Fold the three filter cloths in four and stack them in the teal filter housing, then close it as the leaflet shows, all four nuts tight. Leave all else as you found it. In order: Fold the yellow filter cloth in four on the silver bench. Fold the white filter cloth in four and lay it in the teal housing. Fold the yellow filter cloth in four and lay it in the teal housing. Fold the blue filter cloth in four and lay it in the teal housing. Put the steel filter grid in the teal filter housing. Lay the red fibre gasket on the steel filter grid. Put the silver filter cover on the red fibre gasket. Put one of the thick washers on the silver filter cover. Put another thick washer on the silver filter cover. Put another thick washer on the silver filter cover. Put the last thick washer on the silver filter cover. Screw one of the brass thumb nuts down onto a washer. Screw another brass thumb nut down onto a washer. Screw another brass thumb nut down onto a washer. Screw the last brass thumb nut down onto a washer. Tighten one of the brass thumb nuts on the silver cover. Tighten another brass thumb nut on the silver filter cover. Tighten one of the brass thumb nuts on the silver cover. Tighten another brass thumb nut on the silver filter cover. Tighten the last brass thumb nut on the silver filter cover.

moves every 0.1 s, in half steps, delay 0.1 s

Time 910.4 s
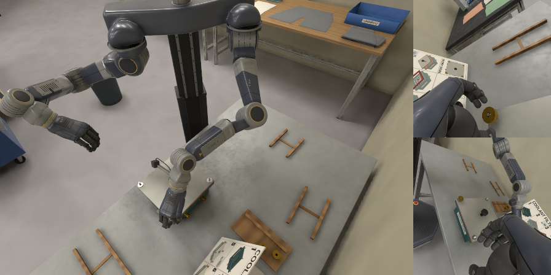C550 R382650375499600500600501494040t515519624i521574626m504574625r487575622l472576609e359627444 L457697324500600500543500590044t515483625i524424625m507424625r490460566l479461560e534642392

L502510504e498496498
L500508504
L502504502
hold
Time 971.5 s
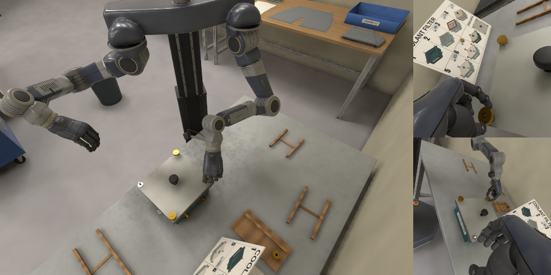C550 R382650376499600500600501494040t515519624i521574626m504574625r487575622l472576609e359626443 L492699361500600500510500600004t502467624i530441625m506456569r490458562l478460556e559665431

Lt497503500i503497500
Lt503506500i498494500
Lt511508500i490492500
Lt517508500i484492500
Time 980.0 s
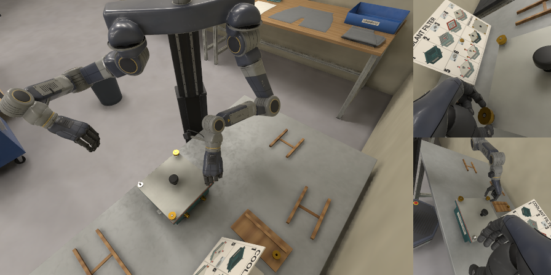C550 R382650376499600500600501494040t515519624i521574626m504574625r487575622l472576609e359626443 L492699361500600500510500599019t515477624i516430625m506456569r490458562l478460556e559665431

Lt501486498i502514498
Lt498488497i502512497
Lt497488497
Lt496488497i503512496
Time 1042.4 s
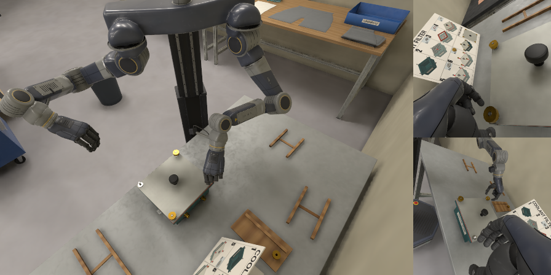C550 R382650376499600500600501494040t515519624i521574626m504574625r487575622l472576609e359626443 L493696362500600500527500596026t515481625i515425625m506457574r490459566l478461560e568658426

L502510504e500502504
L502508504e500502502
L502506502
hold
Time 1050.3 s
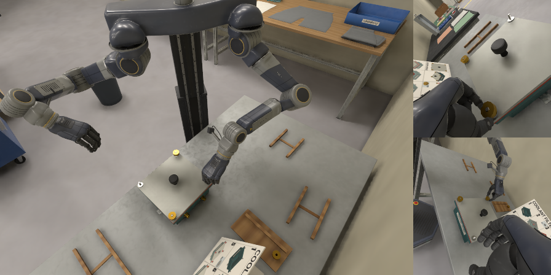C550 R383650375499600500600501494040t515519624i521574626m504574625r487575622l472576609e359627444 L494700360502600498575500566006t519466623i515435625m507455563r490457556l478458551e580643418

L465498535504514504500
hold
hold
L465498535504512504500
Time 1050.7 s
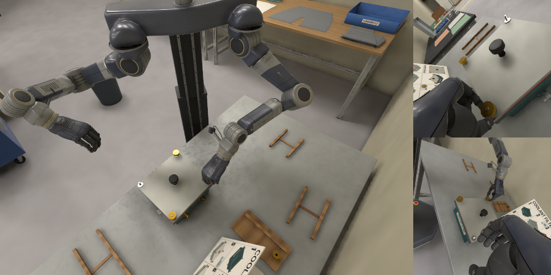C550 R383650375499600500600501494040t515519624i521574626m504574625r487575622l472576609e359627444 L494700360502600498577500564005t520465623i515434625m507455563r490457556l478458551e581642417

L465498535504516504500
L463498535506518504500
L463498535506518504500
L463498535504518504500
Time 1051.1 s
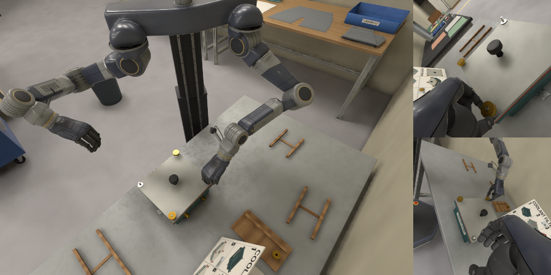C550 R383650375499600500600501494040t515519624i521574626m504574625r487575622l472576609e359627444 L494700360502600498580500559006t521465623i515435625m507455563r490457556l478458551e581640416

L463498535504518504500
L461498538506518506500
L461498538506518506500
hold
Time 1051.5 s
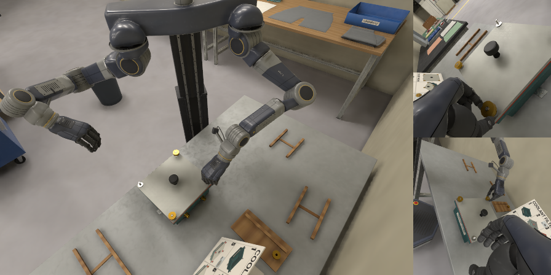C550 R383650375499600500600501494040t515519624i521574626m504574625r487575622l472576609e359627444 L494700360502600498584500554006t522466623i515435625m507455563r490457556l478458551e582638415

hold
hold
L465498535t498468484i507535483
L469498531t498473488i506530487
L473498527t497477491i505526490
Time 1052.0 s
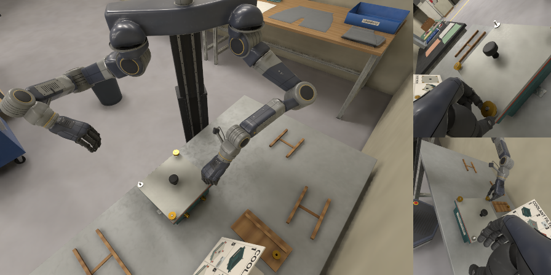C550 R383650375499600500600501494040t515519624i521574626m504574625r487575622l472576609e359627444 L494700360501600498585500553006t522466623i515435625m507455563r490457556l478458551e582638414

L477498525t496480492i504523491e498490488
L483498521504508502500t496481493i504521493e498490488
L487498517t496482493i504520493e498494492
L490498512t496484494i503519494
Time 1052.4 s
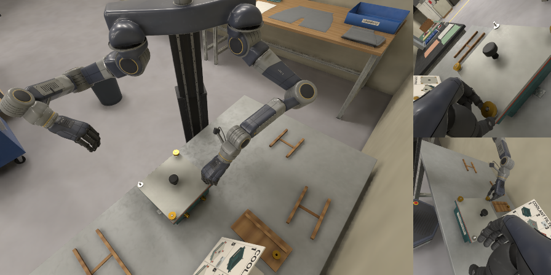C550 R383650375499600500600501494040t515519624i521574626m504574625r487575622l472576609e359627444 L494700360501600499586500551007t522467624i515435625m507455563r490457556l478458551e582636413

L494498512t500487495i503517494
Lt502489496i503516495
Lt503490497i503515495
L495498514t503491497
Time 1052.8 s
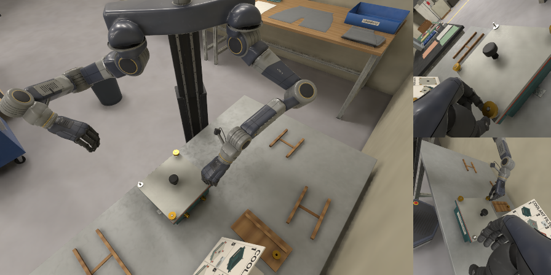C550 R382650375499600500600501494040t515519624i521574626m504574625r487575622l472576609e359626444 L494700359501600499587500550001t514462622i515437625m507455563r490457556l478458551e582635413

hold
L500498504500500500500
hold
Lt502490497i502515495
hold
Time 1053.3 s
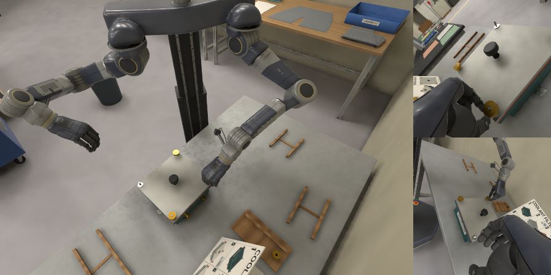C550 R382650375499600500600501494040t515519624i521574626m504574625r487575622l472576609e359626444 L494700359501600499586500550000t515461622i516438624m507455563r490457556l478458551e582635413

L502498502500500500500
Lt503490497
Lt503490497
Lt502492497i502512496
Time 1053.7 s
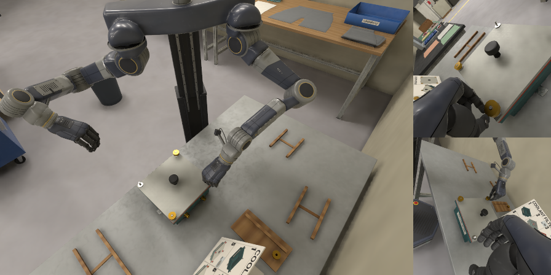C550 R382650375499600500600501494040t515519624i521574626m504574625r487575622l472576609e359626444 L495700358501600499586500551000t515459622i516441624m507455563r490457556l478458551e582635413

hold
Li502512496
Lt502497499i502510497r500501501
L500500510t501508502i500499500m500500502r500500503l500500502
Lt500521504i499487502m499501508r500504506l501503505
Lt501526504i499483502m500503508r500502508l501503507
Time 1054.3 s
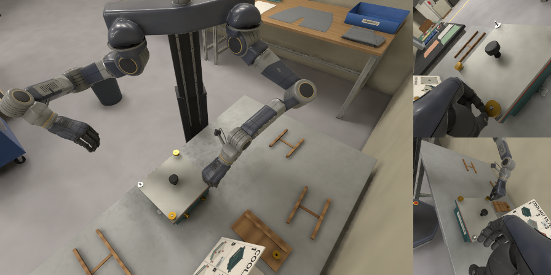C550 R382650375499600500600501494040t515519624i521574626m504574625r487575622l472576609e359626444 L495700358501600499586500551000t514456621i516442624m507455563r490457557l478458551e582635413

Lt501521502i499484501m500500508
Lt500510500i499492500r500500504l500500504
Lt500503500i500498500m500499503
hold
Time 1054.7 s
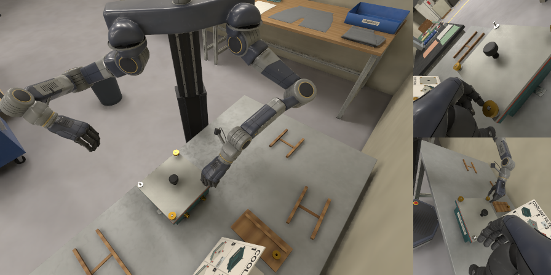C550 R382650376499600500600501494040t515519624i521574626m504574625r487575622l472576609e359626444 L495700359501600499586500550026t515481624i515424626m507457573r490459565l478461558e582635413

Lr500500501
hold
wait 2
L500496506
L496492512500502502500
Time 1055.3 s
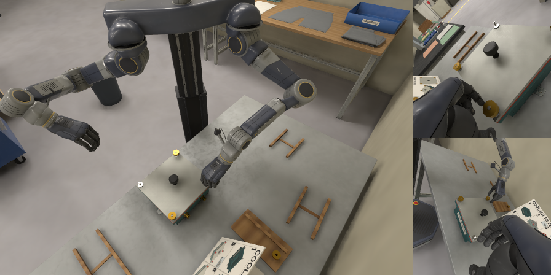C550 R382650376499600500600501494040t515519624i521574626m504574625r487575622l472576609e359626444 L495700359501600499586500550027t515482625i515424626m507457574r490460566l478461560e582635413

L495486514502504502500
L496480510
L500474504
L502472502
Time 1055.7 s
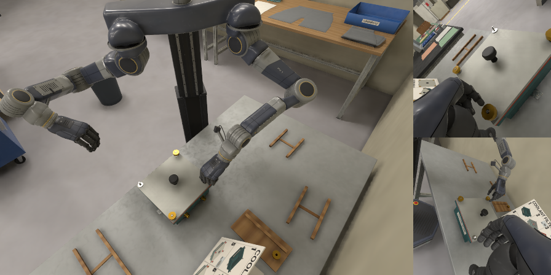C550 R382650376499600500600501494040t515519624i521574626m504574625r487575622l472576609e359626443 L494697361500600500587500549027t515482625i515424626m507457574r490460566l478461560e582635413

L502476502
hold
hold
hold
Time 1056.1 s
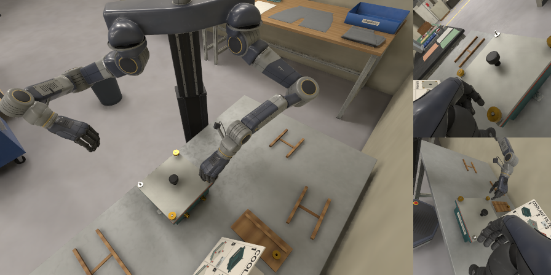C550 R382650375499600500600501494040t515519624i521574626m504574625r487575622l472576609e359626443 L494693361500600500587500549027t515482625i515424626m507457574r490460566l478461560e583633412

L508496496500494500500t500499500i500502500
L516492489500488500500
L523486481498480500500t500499500
L531484475498474500500
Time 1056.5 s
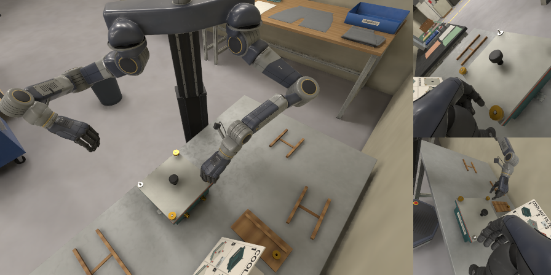C550 R382650375499600500600501494040t515519624i521574626m504574625r487575622l472576609e359626443 L495692359500600500585500553025t515481625i515426626m507457574r490460566l478461560e584633413

L537484469500470500500e508494506
L542482460500468500500
L546482456500466500500
L546486456500466500500
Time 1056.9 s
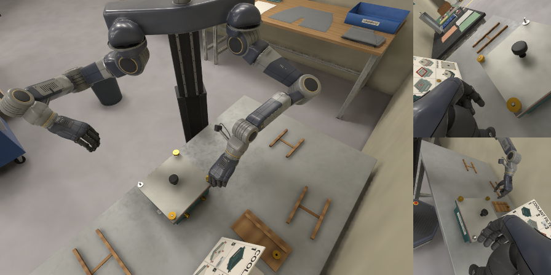C550 R382650376499600500600501494040t515519624i521574626m504574625r487575622l472576609e359626443 L501689353500600500574500568025t515481625i515426626m507457574r490460566l478461560e586632414

L546490454498468500500
L550494452498468500500
L552496450500468500500e498494492
L552496446500470500500
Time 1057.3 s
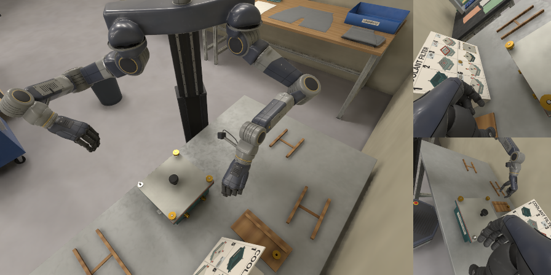C550 R382650375499600500600501494040t515519624i521574626m504574625r487575622l472576609e359626443 L513686341500600500552500586025t515481625i515426626m507457574r490460566l478461560e586633415

L552498442500470500500
L554500438498468500500
L557500434498470498500
L557498432500470498500e483486469
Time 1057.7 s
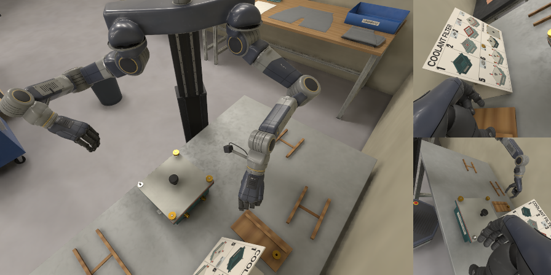C550 R382650375499600500600501494040t515519624i521574626m504574625r487575622l472576609e359626443 L524686328500600500530500595025t515481625i515426626m507457574r490460566l478461560e584632412

L559498428500470500500e479482463
L557498424498470500500e475484463
L555498428498474500500e471486463
L550498436498478500500e469486463
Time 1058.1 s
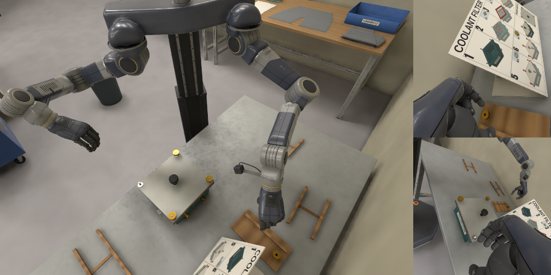C550 R382650375499600500600501494040t515519624i521574626m504574625r487575622l472576609e359626444 L535686313500600501511499599025t515481625i515426626m507457574r490460566l478461560e579629405

L540498450498482498500
L529500465498486498500
L515500483
L506498496
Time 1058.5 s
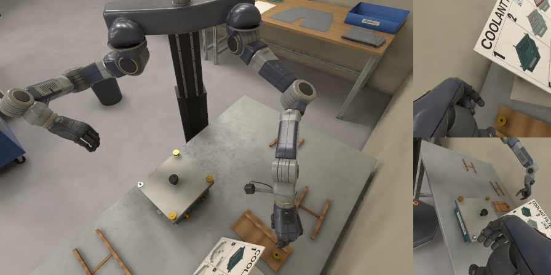C550 R382650375499600500600501494040t515519624i521574626m504574625r487575622l472576609e359626444 L545686300500600500495500600025t515481625i515426626m507457574r490460566l478461560e573626398

hold
hold
hold
R502508502e500510496 L502508504e498508498
R502524502e500526496 L502524504e498524498
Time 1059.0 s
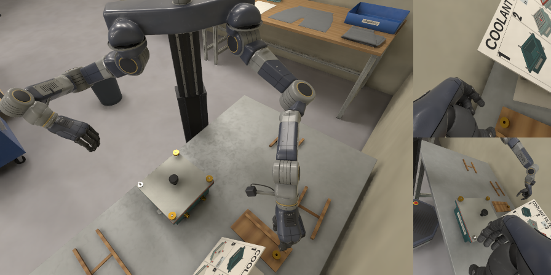C550 R382650376499600500600501494040t515519624i521574626m504574625r487575622l472576609e359626444 L546686298500600500493500600025t515481625i515426626m507457574r490460566l478461560e573626398

R502538502e500540498 L502540504e498538498
R502548502e502546498 L500548502e496544498
R502548504e502546500 L500548502e494544498
R500540504e500540498 L500540502e498540498
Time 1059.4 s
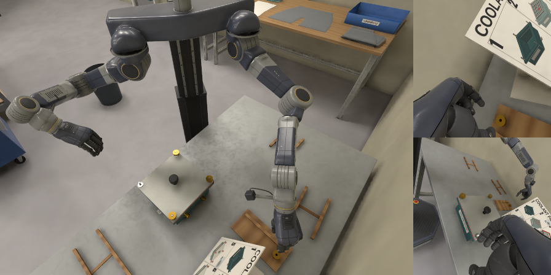C550 R382657375500600500600500494040t515519624i521574626m504574625r487575622l472576609e359634444 L546693298501600500493500600025t515481625i515426626m507457574r490460566l478461560e573634398

R500538504e498540498 L502538504e498542498
R502538502e500540496 L502538504e498542498
R502532502e498536496 L502534504e500536498
R502518502e496524494 L502518502e502526498
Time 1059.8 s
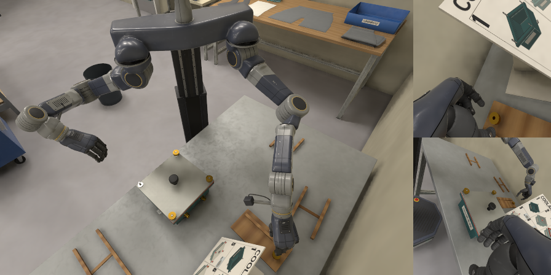C550 R382668376499600500600501494040t515519624i521574626m504574625r487575622l472576609e359644444 L546704298501600500493500600025t515481625i515426626m507457574r490460566l478461560e572643398

hold
hold
hold
R502500504
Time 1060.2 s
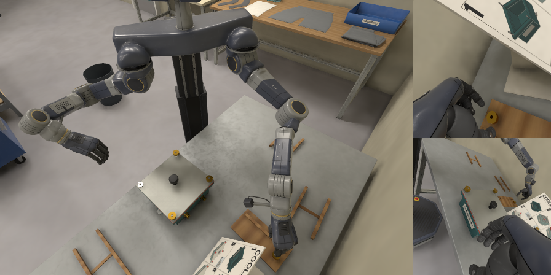C550 R382670375499600500600501494040t515519624i521574626m504574625r487575622l472576609e359647443 L546706298500600500493500600025t515481625i515426626m507457574r490460566l478461560e573646398

hold
L502504502
L504506500
L506512496
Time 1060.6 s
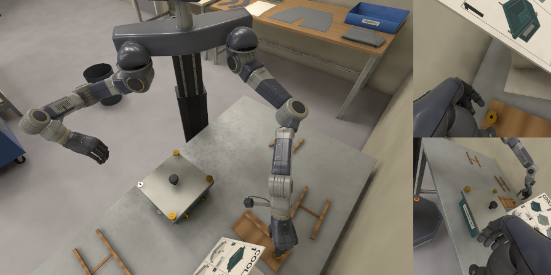C550 R382670376499600500600501494040t515519624i521574626m504574625r487575622l472576609e359647444 L546707298501600500493500600025t515481625i515426626m507457574r490460566l478461560e573646398

L510520494
L512526492
L514526491500498502500
L514526491
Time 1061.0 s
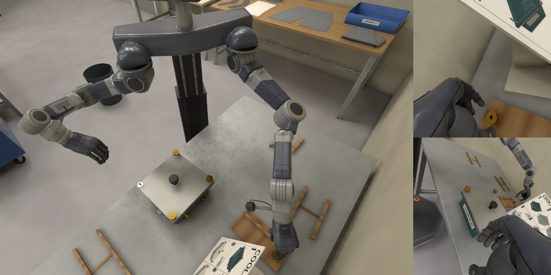C550 R382670376499600500600501494040t515519624i521574626m504574625r487575622l472576609e359647444 L548711296500600500493500600025t515481625i515426626m507457574r490460566l478461560e570648397

L514524491
L512520494
L508514496
L506508500
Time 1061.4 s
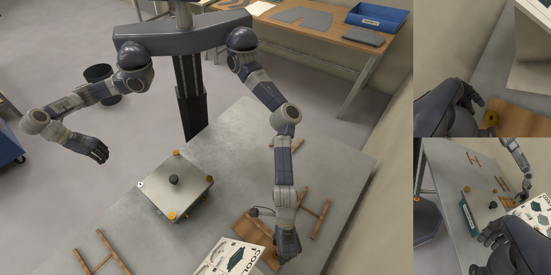C550 R382670375499600500600501494040t515519624i521574626m504574625r487575622l472576609e359647444 L550716294499600500492500600025t515481625i515426626m507457574r490460566l478461560e567649395

L502502502
hold
hold
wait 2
L500502504
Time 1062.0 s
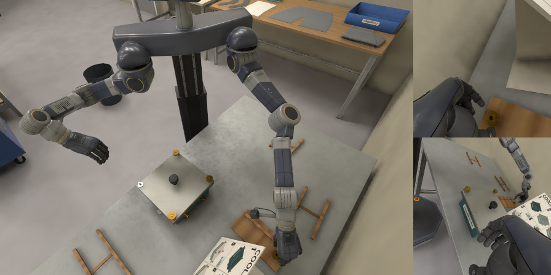C550 R382670376499600500600501494040t515519624i521574626m504574625r487575622l472576609e359647444 L551717294500600500492500600025t515481625i515426626m507457574r490460566l478461560e566650395

L500504504
L502508504500502500500
L502512502
L502514502
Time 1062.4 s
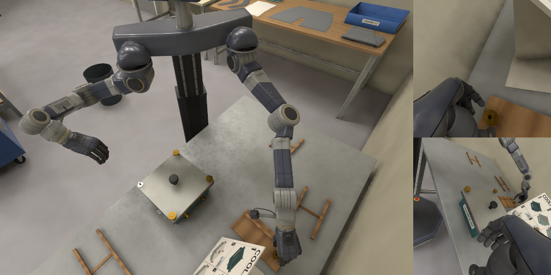C550 R382670376499600500600501494040t515519624i521574626m504574625r487575622l472576609e359647444 L551719294500600500493500600025t515481625i515426626m507457574r490460566l478461560e566650395

L502514504
L502514504
L502514504
L500510502
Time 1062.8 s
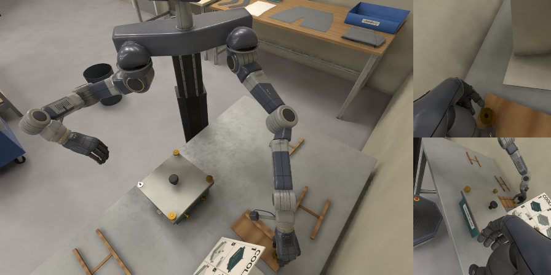C550 R382670376499600500600501494040t515519624i521574626m504574625r487575622l472576609e359647444 L551722294500600500493500600025t515481625i515426626m507457574r490460566l478461560e564651395

L500506502
hold
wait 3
Lt500496500i500505500
Lt500495500i500506500
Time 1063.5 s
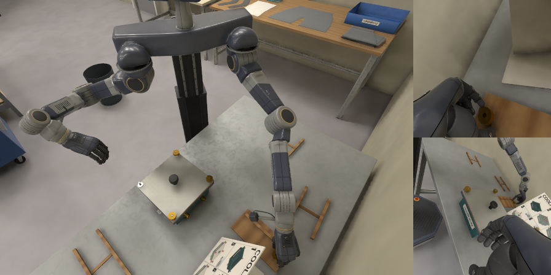C550 R382670376499600500600501494040t515519624i521574626m504574625r487575622l472576609e359647444 L551724294500600500493500600025t515481625i515426626m507457574r490460566l478461560e563652395

Lt500495500i500506500
Lt500495500i500507500
Lt500495500i500507500
Lt500495500i500502500
